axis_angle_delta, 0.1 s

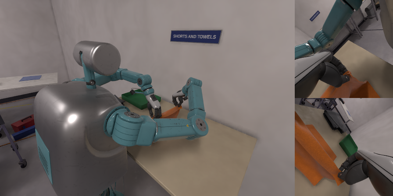R 613 -151 1000, 25 -3 -97, 12 99 0, 0, tips 17 42 123, 22 57 125, 4 57 125. L 364 -128 1007, 0 1 -100, 11 99 1, 2, tips 14 -40 123, 20 -57 125, 5 -57 125. Base. Camera -155 -526 1438, 69 59 -42, 66 -75 2

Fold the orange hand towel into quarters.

right position: -0.2 -1.7 0.0; rotation: -0.61 0.48 0.63 0.1; thumb: 0.2 2.3 -1.1; index: -0.2 -1.8 -0.8; middle: 0.0 -0.9 -0.4
left position: -0.1 -1.7 0.0; rotation: -0.85 -0.41 0.32 0.2; gripper: 0.0; thumb: 0.5 -2.6 -1.2; index: 0.0 1.8 -0.8; middle: 0.0 0.9 -0.4
base: 0.0 0.0 0.0
